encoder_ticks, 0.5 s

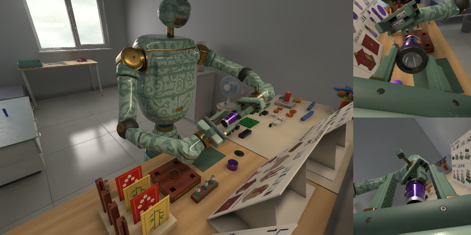R joints 33 24 -29 81 -52 70 -92, 523 -75 247, 15 90 40, 91 3 -41, 56. L joints 71 38 -75 88 -56 58 -111, 500 19 222, -10 -95 -29, -94 19 -27, 48. Torso joints 319. Base. Camera 824 -609 533, -67 59 -45, 66 76 1
2427,2321,1722,2973,1455,2844,999,56,2859,2480,1192,3050,1412,2705,786,48,319,0,0,2048

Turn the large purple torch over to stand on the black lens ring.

2427,2321,1722,2972,1455,2846,997,56,2737,2482,1320,3015,1553,2709,706,38,319,0,0,2048
